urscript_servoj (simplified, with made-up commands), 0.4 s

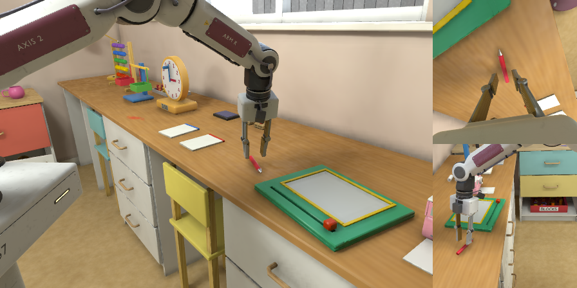R joints -38 62 60 16 53 -78, 530 481 52, -5 23 -97, -96 -29 -2, 38. Camera 544 -403 427, -13 92 -37, 99 12 -5
servoj([-0.6706, 1.0811, 1.0502, 0.2733, 0.9241, -1.3528])
rq_move(188)

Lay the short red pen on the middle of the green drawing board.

servoj([-0.6778, 1.1344, 1.0308, 0.2898, 0.8864, -1.3633])
